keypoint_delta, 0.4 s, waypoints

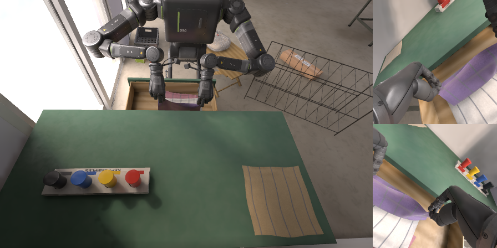R -85 700 610, 2 100 -1, 10 -1 -100, 0, tips 14 35 123, 24 45 124, 6 48 124, -10 43 55, -22 42 51. L 116 725 615, -2 100 -1, 4 1 100, 0, tips 15 -38 123, 24 -45 124, 6 -48 123, -10 -43 56, -22 -42 50. Base. Camera 1529, 5 83 55, 100 -6 0

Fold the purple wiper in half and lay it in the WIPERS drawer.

R499531538500499499500499499t502511496i498495498m499497499r500500500l500500500 L500523531499500505499500496t501493498i497505497m500502499r500500500l500500500 B500500500
